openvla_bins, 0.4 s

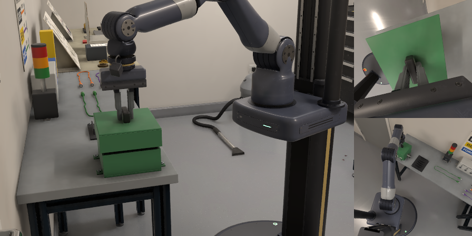R -133 -9 1169, 2 95 32, -97 10 -23, 18. Base. Camera 493, -2 -95 -32

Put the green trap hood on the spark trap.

129 131 129 128 128 128 0 128 128 128
